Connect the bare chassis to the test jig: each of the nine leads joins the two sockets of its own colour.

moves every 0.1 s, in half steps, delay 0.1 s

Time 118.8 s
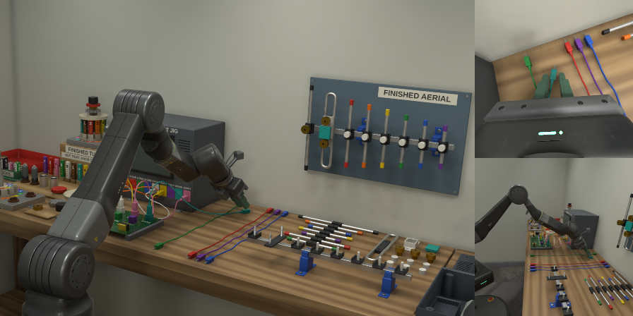C514 R513655720549575545569499427021e443565625

R509522509
R506510503
R502504500
R500502498500500500473
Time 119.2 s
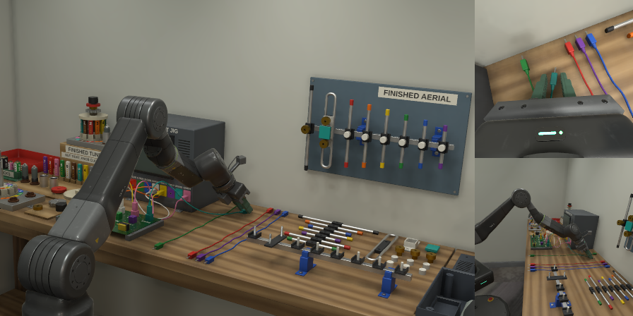C514 R515658722550574545567500426027e444570628

hold
hold
hold
hold
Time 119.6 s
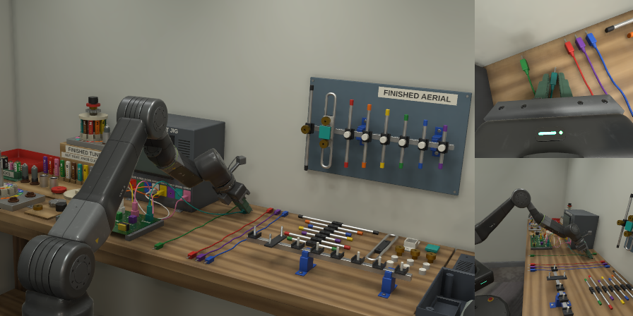C514 R515659722550574545567500426012e444570628

hold
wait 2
R491472493500498500500
R478444483498496500500
R449432460496492500500
